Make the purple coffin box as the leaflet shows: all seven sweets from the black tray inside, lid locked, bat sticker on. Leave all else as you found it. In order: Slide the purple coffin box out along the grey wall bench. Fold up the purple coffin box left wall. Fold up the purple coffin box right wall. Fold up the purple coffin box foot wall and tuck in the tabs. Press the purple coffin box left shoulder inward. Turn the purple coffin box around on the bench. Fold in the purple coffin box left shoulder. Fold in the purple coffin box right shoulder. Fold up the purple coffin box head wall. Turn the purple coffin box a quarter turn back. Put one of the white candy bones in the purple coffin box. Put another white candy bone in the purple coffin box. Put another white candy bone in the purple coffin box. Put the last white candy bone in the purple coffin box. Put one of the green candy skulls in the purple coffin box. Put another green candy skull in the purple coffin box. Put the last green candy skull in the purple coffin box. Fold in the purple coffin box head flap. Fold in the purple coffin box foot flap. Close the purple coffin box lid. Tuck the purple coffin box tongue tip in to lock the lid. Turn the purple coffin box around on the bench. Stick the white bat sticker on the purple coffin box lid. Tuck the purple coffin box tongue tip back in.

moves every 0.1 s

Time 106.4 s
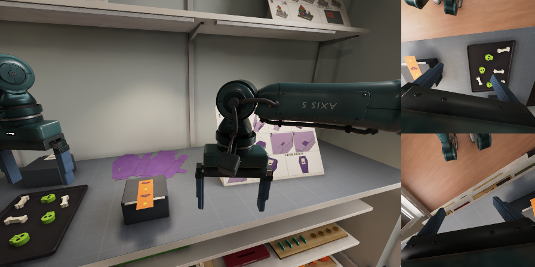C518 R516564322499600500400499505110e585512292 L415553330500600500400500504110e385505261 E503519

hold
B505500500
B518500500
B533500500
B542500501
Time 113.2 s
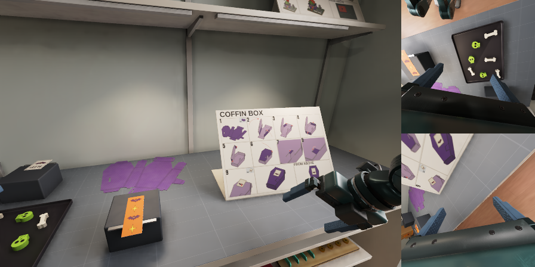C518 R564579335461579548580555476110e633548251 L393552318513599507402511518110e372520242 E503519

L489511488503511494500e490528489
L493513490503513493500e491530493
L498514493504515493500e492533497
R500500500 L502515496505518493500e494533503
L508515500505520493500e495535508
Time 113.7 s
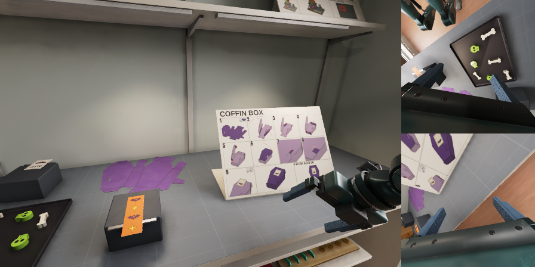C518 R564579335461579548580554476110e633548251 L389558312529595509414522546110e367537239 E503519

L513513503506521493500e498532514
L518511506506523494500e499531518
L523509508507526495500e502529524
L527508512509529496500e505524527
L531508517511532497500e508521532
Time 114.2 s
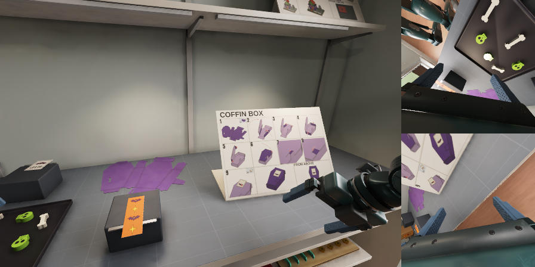C518 R564580335461579548580554476110e633548251 L400565316542590504446522582110e368554250 E503519

L534511523512536497500e511517536
L535513527513539497500e514512539
L535512528514539498500e516506539
L535509528515538499500e518503538
L536507527515538501500e519497536
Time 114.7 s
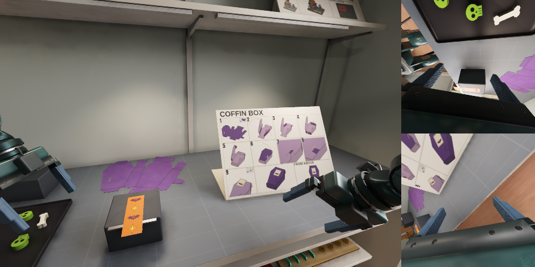C518 R564579335461579548580554476110e633548251 L418571330546589494514500599110e376559271 E503519

L535505525515537502500e520491535
L534502524514536503500e520488531
L533500522513534504500e521486529
L531498520513533506500e522484527
L528496517512532507500e521482523
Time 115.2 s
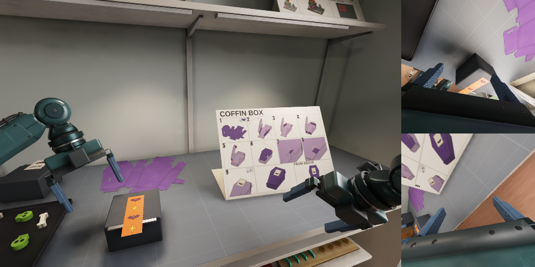C518 R564579335461579548580554476110e633548251 L434572341535593489568483572110e387552288 E503519

Re500500500 L524495515511529507500e520480520
L521494515510527508500e520480517
L519494513509525508500e520480516
L516493512508523508500e517480511
L512493510506520508500e515481508
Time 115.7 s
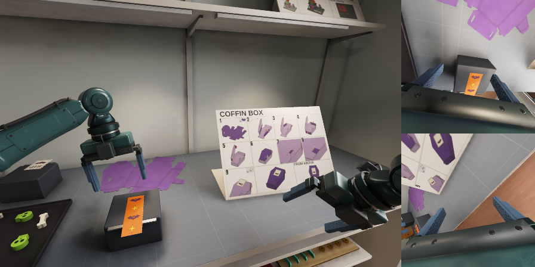C518 R564579335461579548580554476110e633549251 L447568350515599494597487521110e398541297 E503519

L510493509505517507500e514483507
L509493508505515506500e512486506
L506494506504512506500e510488504
L504495504503509505500e508490503
L504496503502507504500e506493502
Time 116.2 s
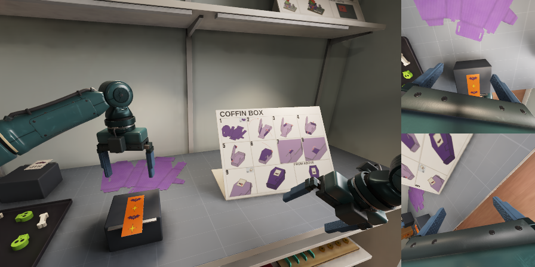C518 R564579335461579548580554476110e633549251 L451565354502600499600498494110e405534300 E503519

L502497502501504502500e504495501
hold
L500500501
L500500500500500500500
hold
hold
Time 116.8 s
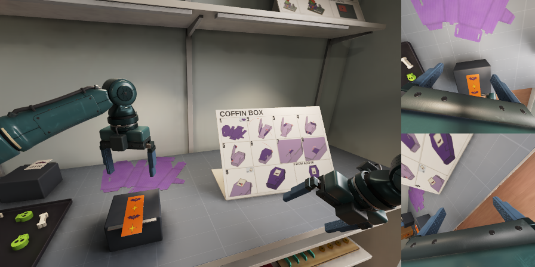C518 R564579335461579548580554476110e633549251 L451564354500600500600500491110e406533300 E503519

hold
L499514513
L497527526
L496533533
L496532532
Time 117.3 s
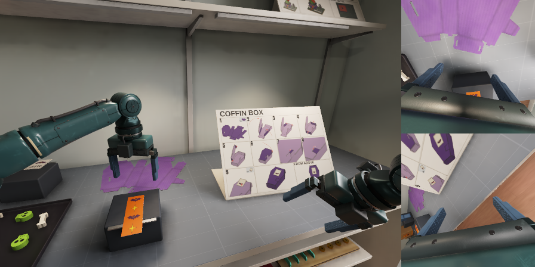C518 R564579335461579548580554476110e633549251 L450573363500600499600500491110e410537303 E503519

L497532531
L497530530
L498519519
hold
hold
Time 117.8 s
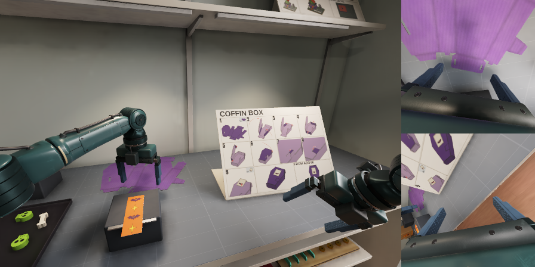C518 R564579335461579548580554476110e633549251 L449585374500600499600500491110e418542308 E503519

hold
L500500501501500500500
hold
hold
L500509500
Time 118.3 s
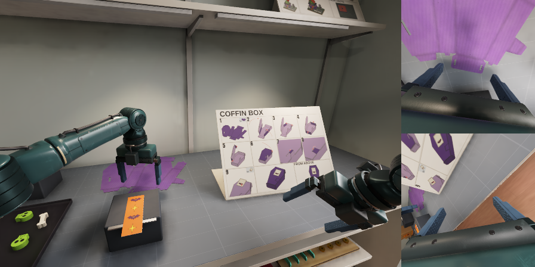C518 R564579335461579548580554476110e633549252 L449585375500600500600500491110e418542307 E503519

L499518501
L499522501
L500521500e498506500
L501516500
L500510500500499500500
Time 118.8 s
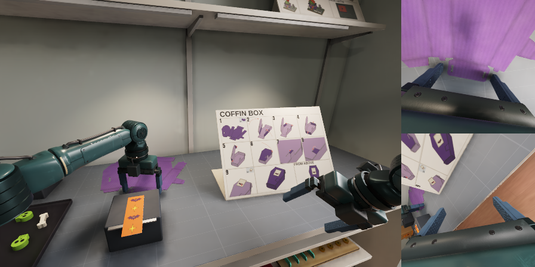C518 R564579335461579548580554476110e633549251 L449595375500600500600500491110e417546307 E503519

L500505500
L500504500
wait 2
L500503500500500500497
L500501500
L500501500500500500497
L500501500500500500497
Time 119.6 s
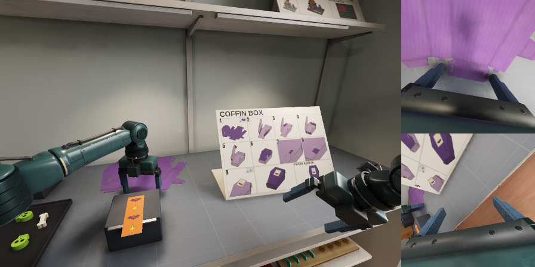C518 R564579335461579548580554476110e633549251 L449595375500600500600500491106e417546307 E503519

L500501500500500500497
L500501500500500500497
hold
L500501500500500500497
hold
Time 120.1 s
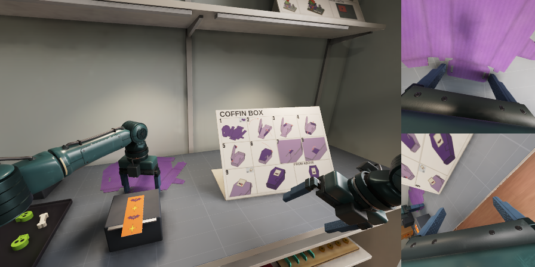C518 R564579335461579548580554476110e633549252 L449595375500600501600500491099e417546307 E503519

L500501500500500500497
hold
L500500500500500500497
hold
L500500500500500500497
hold
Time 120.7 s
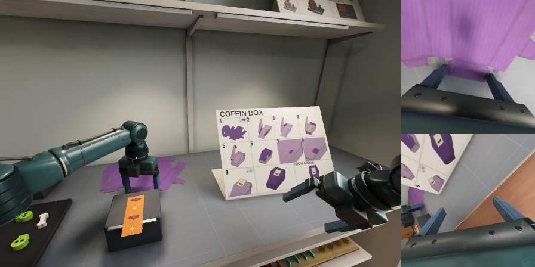C518 R564579335461579548580554476110e633549251 L449595375500600501600500491092e417546307 E503519

L500500500500500500497
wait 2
R500499500
R500495500e500495500 L500495500e501494501
R500488500e500487500 L500488500e501487501
R500481500e500482501 L500480500e501482501
R500478500e500483501 L500478500e501482501
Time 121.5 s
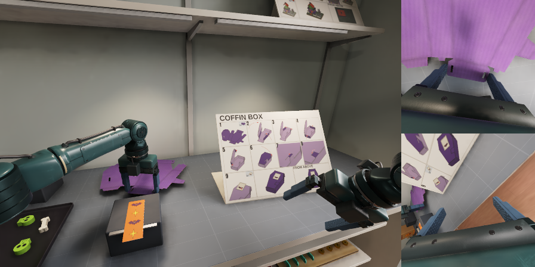C518 R564577335461579548580554476110e633549252 L449594375500600500600500491092e417546307 E503519

R500480500e500483501 L500479500e501482501
R500483500e500484500 L500483500e500483501
R500481500e500481500 L500481500e500481501
R500478500e500478500 L500478500e500478501
R500478500e500477499 L500479500e500478500
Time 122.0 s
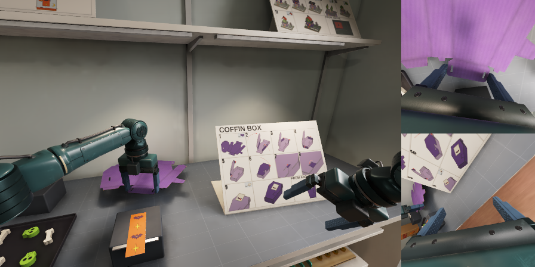C518 R564577335461579548580554476110e633550252 L449594375500600501600500491092e417547307 E503519

R500479500e500478500 L500480500e500478500
R500481500e500480500 L500481500e500480501
R500480500e500479500 L500479500e500479501
R500479500e500477499 L500478500e500478501
R500481500e500478499 L500482500e500478501
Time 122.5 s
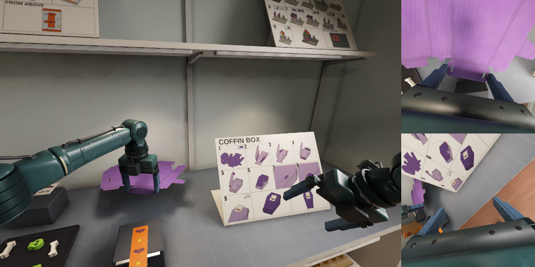C518 R564578335461579548580554476110e633549252 L449594375500600501600500491092e417545307 E503519

R500488500e500484499 L500489500e500485500
R500496500
hold
hold
hold
